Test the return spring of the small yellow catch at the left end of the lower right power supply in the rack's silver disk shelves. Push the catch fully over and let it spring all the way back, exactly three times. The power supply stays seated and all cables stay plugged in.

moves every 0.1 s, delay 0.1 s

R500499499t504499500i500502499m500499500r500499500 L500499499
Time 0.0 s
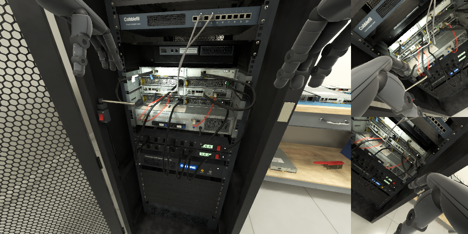C526 R540509287500600500520500598096t517487622i529606624m506607625r482607621e606491243 L455507331500600500480500402096t517513622i529394623m506393625r482393621e390503283

Rt516498499i501507497m500486501r501491501
Ri501506497m500485501r501486503
Rt516499499m500487502r501486502
Rt515499498i501506497m500486499r501486501
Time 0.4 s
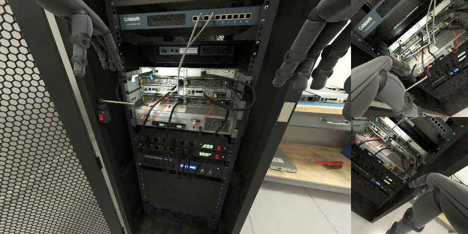C526 R540509287500600500520500598096t533486621i529609622m506593626r483594623e605491243 L455507331500600500480500402096t517513622i529394623m506393625r482393621e390504283

Rt515500497m500486498r501486500
Rt515500497m500486498r501486500
Rt515500496i501506497m500486497r501486499
Rt515500495i501506497m500487496r501486498
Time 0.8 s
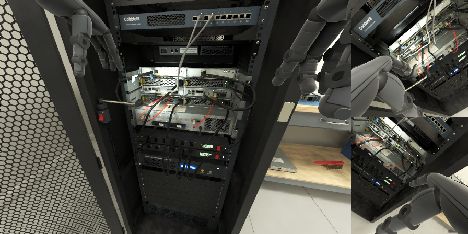C526 R540509287500600500520500598093t552485617i530612621m506576624r485577623e605491243 L455507331500600500480500402096t517513622i529394623m506393625r482393621e390504283

Rt515501495i501506497m500487496r501486497
Rt514502494i501506497m500488495r501487496
Rt514502494i501506497m500488495r501487496
Rt514502493i501505497m500489494r501488495
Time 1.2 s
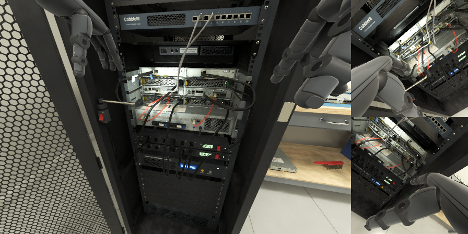C526 R540509287500600500520500598086t571487610i531619617m506559618r486560619e605491243 L455507331500600500480500402096t517513622i529394623m506393625r482393621e390504283

Rt513503492i501505496m500489493r501488494
Rt513503492i501505496m500490492r501488494
Rt513504491i501505496m500490492r501489493
R501498497t511504492m500491491r501490492
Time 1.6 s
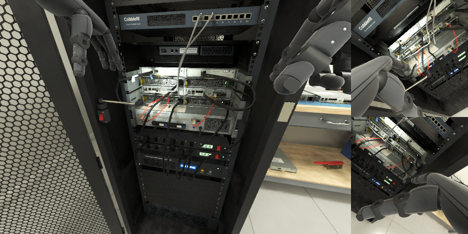C526 R540509287500600500520500598077t587491600i531623615m506546608r487545612e605491243 L455507331500600500480500402096t517513622i529394623m506393625r482393621e390504283

Rm500492491r501490492
R500498498i501505496m500492491r501491491
Ri501505496m500493490r501491491
Ri501505496m500494490r501492490
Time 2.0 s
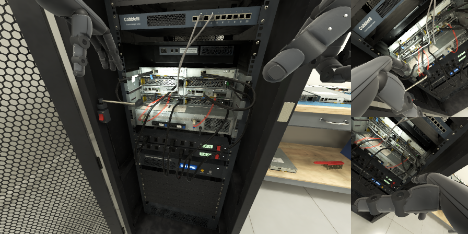C526 R540509286500600500520500598071t594493595i531625614m506536597r488533600e605490242 L455507331500600500480500402096t517513622i529394623m506393625r482393621e390504283

R500501500i501505496m500494490r500493490
R498507504501499499500i501505496m500495490r500493490
R496515510502497498500i501505496m500496491r500495491
R493526519503496496500i501505496m500499493r500498493
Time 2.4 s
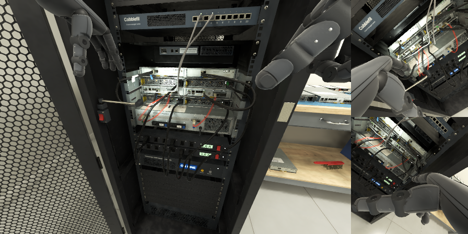C526 R540512288501600501519499598069t594493595i531627612m506530585r489525589e605491243 L455507331500600500480500402096t517513622i529394623m506393625r482393621e390504283

R491535526505495495500i501505496m500500495r500500495
R489538529505494495500i501505496m500501496r500500496
R489537530505494495500i501505496m500501496r500501496e494512521
R489535530505494495500i501505495m500502496r500501496
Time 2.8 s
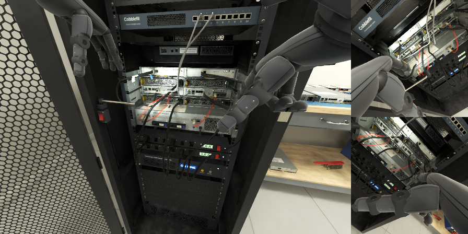C526 R535530302509599508509491599072t594493595i532632608m506530578r489524582e604497253 L455507331500600500480500402096t517513622i529394623m506393625r482393621e390503283

R488534531505493494500i501505495m500502496r500501496
R488532534505493494500i501505495r500501496
R488530536505494495500m500502497r500501496
R487527538506494495500i501505495m500502497r500501496e484514522
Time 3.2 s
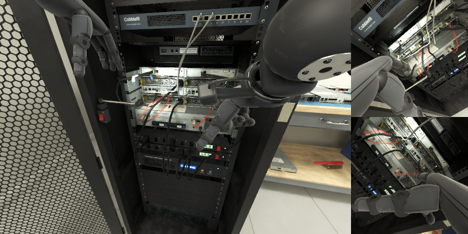C526 R530545318517597516498484599075t594493595i532636604m506532573r488525576e598503264 L455508331500600500480500402096t517513622i529394623m506393625r482393621e390504283

R487524539506494495500i501504495m500502497r500501496e483514521 L501498498
R487520541505494495500i501504495m500502497r500502496e483516521
R487517541505494495500i501504495m500503497r500502497e480515520
R489513538505495496500m500503497r500502497e482512516
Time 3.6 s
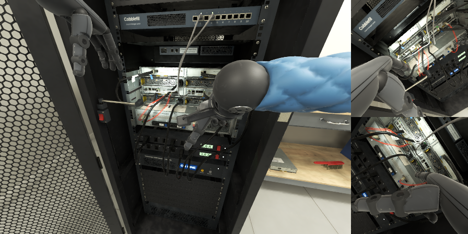C526 R524555337523594525487477597078t594493595i533639602m506535569r488527571e590509272 L455507331500600500480500402096t517513622i529394623m506393625r482393621e390503283

R491509532505496497500m500503497r500502497
R494505522504497498500i501504495m500503497r500502497
R497502513502498499500m500503497r500502497
R499499506i501504495r500502497
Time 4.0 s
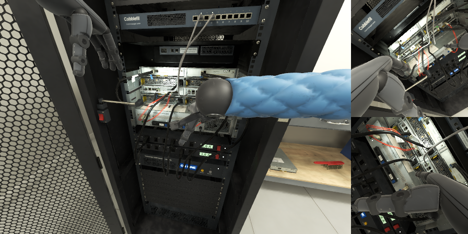C526 R521558348525592530482474595081t594493595i533641599m506539565r488530567e585512276 L455507331500600500480500402096t517513622i529394623m506393625r482393621e390503282

R500499501501500500500i501504495r500502497
Ri501504495r500502497
Rr500503497
R501499500i500500499
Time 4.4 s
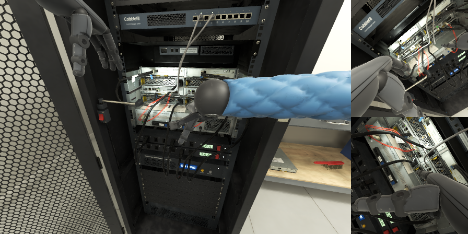C526 R520558349526592531481473594084t594493595i534645594m506540564r488533564e584512277 L455507331500600500480500402096t517513622i529394623m506393625r482393621e390503283

R500499507r500503498
R498501516i500498502r500503498
R497503526i500498502r500503497
R497505532
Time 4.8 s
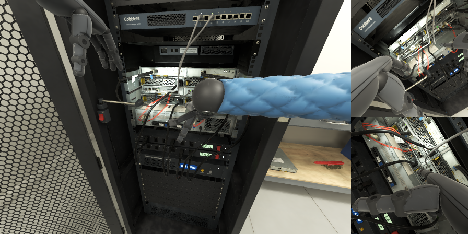C526 R519559356526592531482473595083t594493595i533643595m506540564r487536561e581515279 L455507331500600500480500402096t517513622i529394623m506393625r482393621e390503283

R499506533e482514511
R501505531e482511509
R503503524
R503502517
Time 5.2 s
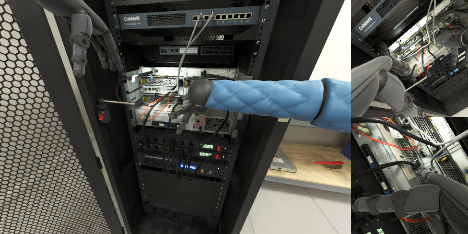C527 R519562370526592531482474595082t594493595i533642596m506540564r487537559e574520283 L455507331500600500480500402096t517513622i529394623m506393625r482393621e390503282

R503501512
R503499508
R502499505
R502499504
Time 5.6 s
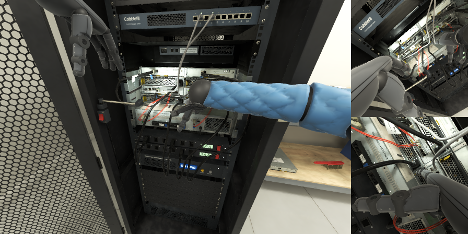C526 R520563374526592531482473595082t594493595i533642596m506540564r487537559e572522284 L455507331500600500480500402096t517513622i529394623m506393625r482393621e390503282

hold
hold
Ri500499501
R502498500i500498503
R502498500500501500500i500497504
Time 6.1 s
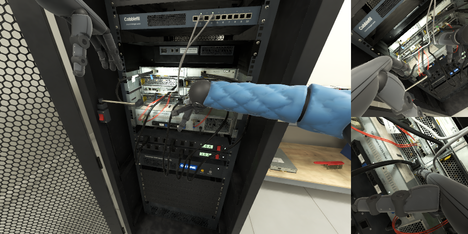C526 R520563375525591532481473594081t594493595i533641598m506540564r487537559e572522284 L455507331500600500480500402096t517513622i529394623m506393625r482393621e390503283

R503499500500502500500i500497504
R505499500499503500500i500499501
R507499500499504500500i500502498
R509499501500505500500i500503496
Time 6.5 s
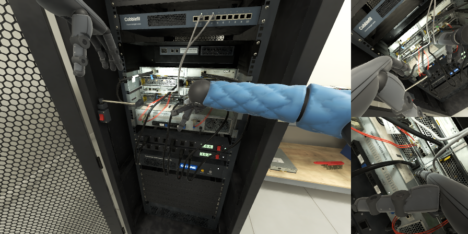C526 R520563375526591531482473595081t594493595i533641598m506540564r487537559e572522284 L455507331500600500480500402096t517513622i529394623m506393625r482393621e390503283

R510499501500506501500i501504494
R511498502500506501500i501505493
hold
Ri500503497
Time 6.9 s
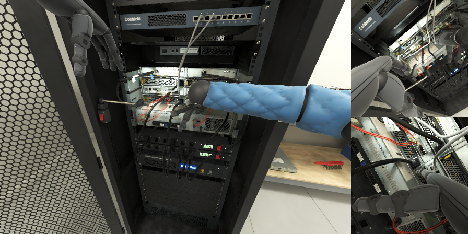C526 R521564375527591531483473595083t594493595i533643595m506540564r487537559e572522284 L455507331500600500480500402096t517513622i529394623m506393625r482393621e390503283

Ri500501500
Ri500499502
R509496502500506502500
R511496502500507502500i500499501
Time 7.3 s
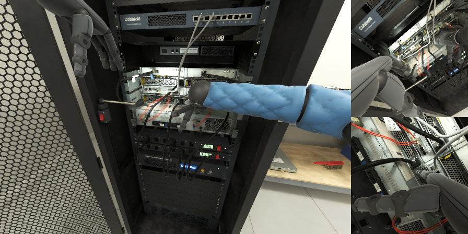C526 R521564375527591531482473595082t594493595i533643596m506540564r487537559e572522284 L455507331500600500480500402096t517513622i529394623m506393625r482393621e391503283

R513497502500508502500i500501498
R513497503500508502500i500503496
Ri500502496
Ri500501498
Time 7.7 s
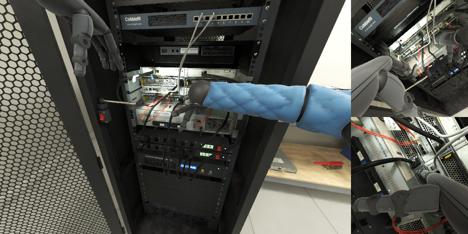C526 R522564375528591530483474595083t594493595i534644595m506540564r487537559e572522284 L455507331500600500480500402096t517513622i529394623m506393625r482393621e391503283

Ri500500499 L501499499
R511496503i500498502
R507496502501505502500i500497505
R502496502501501502500i499496505
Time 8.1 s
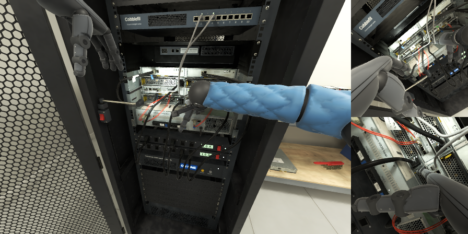C526 R522563375528591531482473595083t594493595i533643595m506540564r487537559e572522284 L455508331500600500480500402096t517513622i529394623m506393625r482393621e391503283

R500497499500500503500i499496505
R499498496i500497504
R499498494500502501500i500498503 L500498498
R499498494i500498502
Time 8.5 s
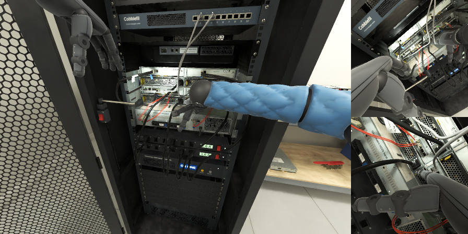C527 R520563374526591531480473594081t594493595i533641599m506540564r487537559e573522284 L455508331500600500480500402096t517513622i529394623m506393625r482393621e390503282

Ri500502498
Ri501504495
hold
Ri501504495
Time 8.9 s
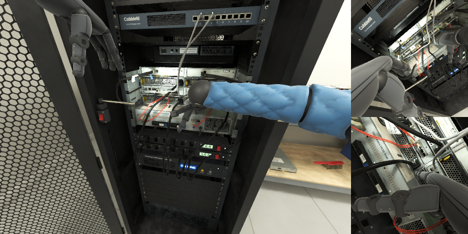C526 R520563374526591531481473594082t594493595i533642598m506540564r487537559e572522284 L455507331500600500480500402096t517513622i529394623m506393625r482393621e390503282

Ri500504495
hold
R501498500i500501499
R501498501
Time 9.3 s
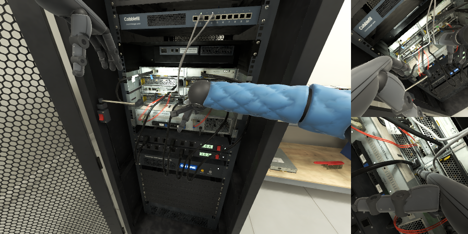C526 R520563374526591531481473594084t594493595i534645594m506540564r487537559e572522284 L455507331500600500480500402096t517513622i529394623m506393625r482393621e390503282

R501499501
R502499502
R503499503i500502497
R504499503499502500500i500504494
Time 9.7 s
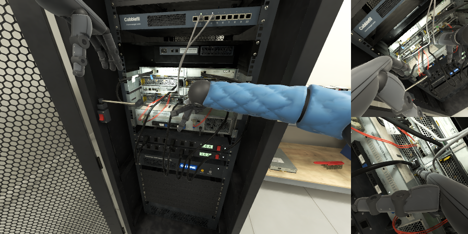C526 R520563375526591532481472594083t594493595i533644595m506540564r487537559e572523284 L455507331500600500480500402096t517513622i529394623m506393625r482393621e390504283

R506500502499503500500i500504495
R507499502499504500500e495498500
R509499503499505501500i500504494
R509498503499506501500
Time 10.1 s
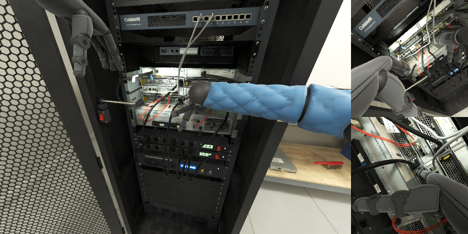C526 R521563375526591532482472594083t594493595i534645594m506540564r487537559e572522284 L455507331500600500480500402096t517513622i529394623m506393625r482393621e390504283

R511499503498507500500
R512498504498507500500i500501497
R513498505499508501500i500499500
R513498505i499496504
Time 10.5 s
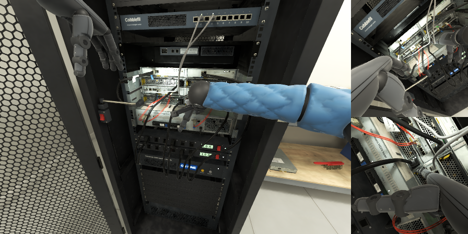C526 R521563375528591531483472595084t594493595i534645592m506540564r487537559e572522284 L455508331500600500480500402096t517513622i529394623m506393625r482393621e390504283

Ri499495506
Ri500497505
Ri500496505
Ri499496505
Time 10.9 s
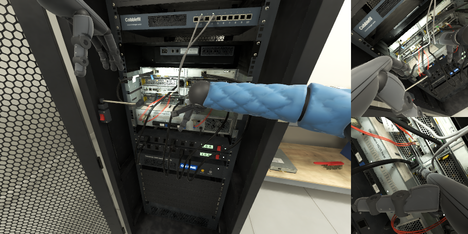C526 R522563375528591532483472594083t594493595i534644594m506540564r487537559e572522284 L455508331500600500480500402096t517513622i529394623m506393625r482393621e391504283

R515500504498509502500
R516500504498510502500i499496505
R517500504
R517500504498510502500
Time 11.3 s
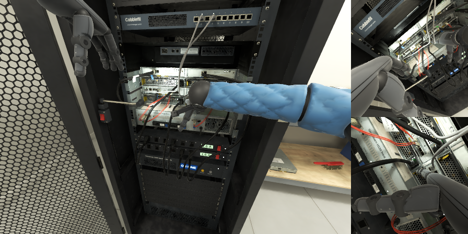C526 R522563375528591532483472594083t594493595i534645594m506540564r487537559e573522284 L455508331500600500480500402096t517513622i529394623m506393625r482393621e391503283

Ri499496505
hold
R515499504i499495506
R512499504498507502500i499494507
R508499504498505502500i499493508
R504500502498503503500i499492509
